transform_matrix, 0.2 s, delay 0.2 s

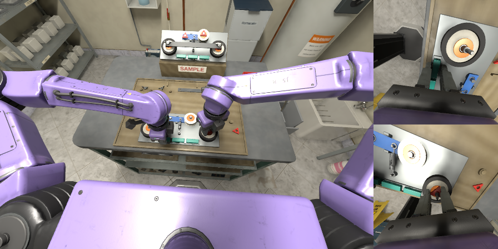R 355 -63 75, -1 0 -100, 50 -87 0, 26. L 322 112 46, -1 2 -100, 100 0 -1, 25. Base. Head 4 61. Camera 116 5 544, 48 3 -88, 7 -100 0
right matrix: 0.866 0.500 -0.007 0.355 0.500 -0.866 -0.003 -0.063 -0.008 -0.001 -1.000 0.075; gripper: 0.026
left matrix: -0.003 1.000 -0.009 0.322 1.000 0.003 0.015 0.112 0.015 -0.009 -1.000 0.046; gripper: 0.025
base: 0.000 0.000 0.000
head: 0.071 1.066

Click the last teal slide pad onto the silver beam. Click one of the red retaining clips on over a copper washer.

right matrix: 0.866 0.500 -0.007 0.355 0.500 -0.866 -0.003 -0.063 -0.008 -0.001 -1.000 0.077; gripper: 0.036
left matrix: -0.011 1.000 -0.009 0.329 1.000 0.011 0.024 0.122 0.024 -0.008 -1.000 0.099
